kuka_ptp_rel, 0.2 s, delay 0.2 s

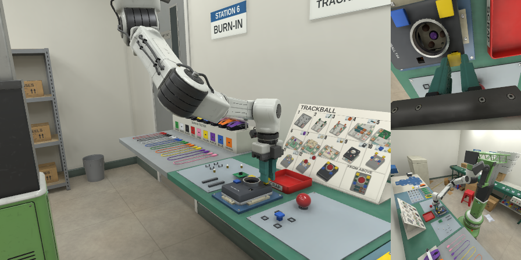R joints 99 62 -120 115 51 -79 116, 638 -259 72, 0 0 -100, 100 1 0, 20. Torso joints 578. Base. Camera 15 -918 440, 47 86 -22, 87 -49 -5

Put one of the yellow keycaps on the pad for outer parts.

PTP_REL {A1 1.04, A2 1.73, A3 1.59, A4 -4.14, A5 2.99, A6 2.02, A7 -5.67}
GRIP(9.7)
SET_torso({t1 1.0})
